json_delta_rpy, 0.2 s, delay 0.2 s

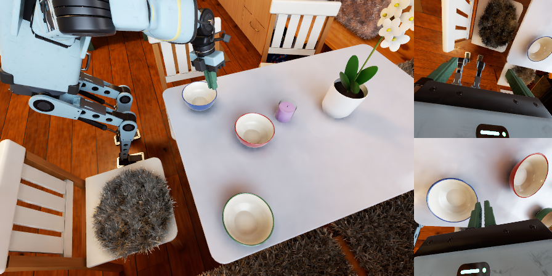R 504 -444 878, 14 -23 -96, 48 -84 27, 7. L 426 -71 1056, 0 0 -100, 0 -100 0, 110. Camera 304 -981 1391, 18 53 -83, 95 -32 0

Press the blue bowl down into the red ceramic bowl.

{"right": {"position": {"x": -21.7, "y": 36.0, "z": -2.1}, "grip": 0.40}, "left": {"position": {"x": 0.0, "y": 0.1, "z": 0.0}}}
